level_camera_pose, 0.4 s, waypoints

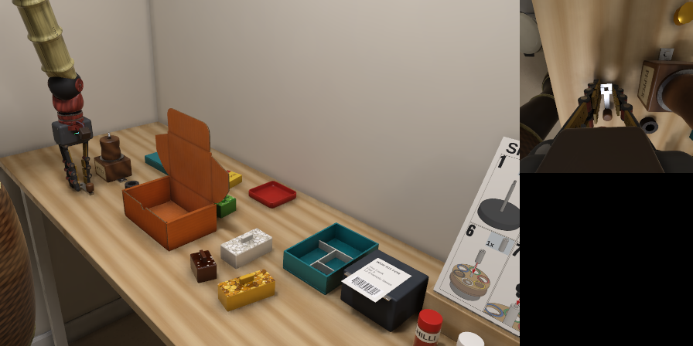R -497 602 1205, 0 100 -1, 70 1 71, 23. Base. Camera 625, 1 43 90, 100 -2 0
R376650551500600499570501571023 B500500500

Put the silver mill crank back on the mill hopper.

R382622558500600499573501568000
